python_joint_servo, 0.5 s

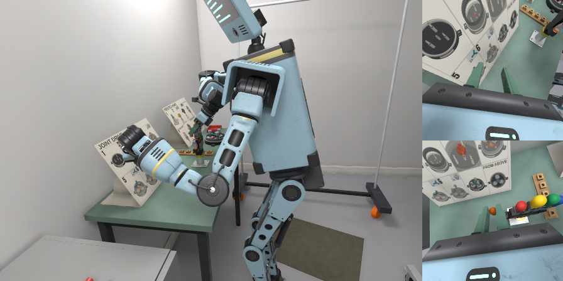R joints 105 7 -102 129 -134 99 117, 363 20 1014, 65 7 -76, 10 -100 -1, 16. L joints 28 34 7 110 74 -94 136, 457 298 971, 32 -62 -71, -89 -46 0, 41. Torso joints 487. Base. Camera -102 1049 1354, 32 -89 -33, -95 -31 -7
right.servo_j([1.841, 0.130, -1.783, 2.252, -2.331, 1.726, 2.040])
right.gripper.move(0.016)
left.servo_j([0.486, 0.596, 0.121, 1.920, 1.289, -1.633, 2.379])
left.gripper.move(0.041)
torso.move(0.487)
base.move(0.000, 0.000, 0.000)

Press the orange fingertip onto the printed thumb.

right.servo_j([1.799, 0.155, -1.849, 2.267, -2.405, 1.715, 2.057])
right.gripper.move(0.000)
left.servo_j([0.489, 0.596, 0.119, 1.916, 1.288, -1.633, 2.378])
